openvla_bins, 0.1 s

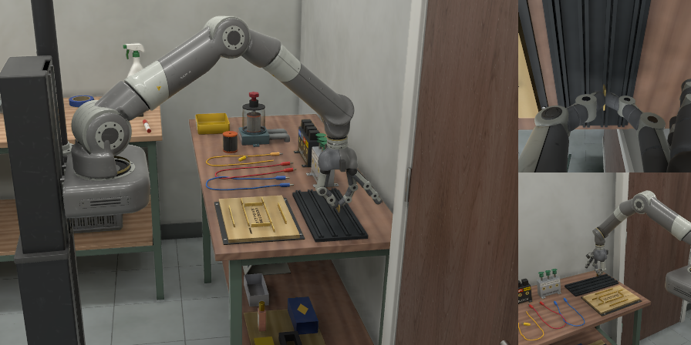R 233 85 2041, 5 92 39, 99 -11 12, 0, tips 0 -11 175, 30 111 168, 0 8 177, -30 113 166. Base. Camera 911, 1 -93 -38

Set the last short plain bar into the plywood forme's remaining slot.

112 128 122 128 128 127 0 128 128 128 128 128 128 128 128 128 128 126 129 128 128 128
